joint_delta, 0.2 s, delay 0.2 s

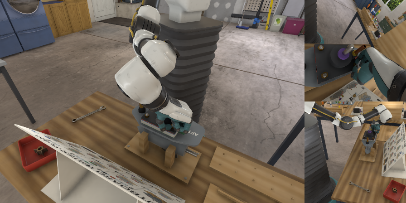R joints 41 33 57 62 -102 -86, 503 -411 190, 0 0 -100, 23 97 0, 1, tips 17 35 105, 18 59 107, 6 43 72, -10 40 64, -22 39 58. Torso joints 450. Base. Camera 781 -631 562, -70 38 -61, 47 88 1

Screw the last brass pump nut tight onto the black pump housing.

R296564773499740952499t501510496i501492496m500500497r500500497l501500497 B500500500
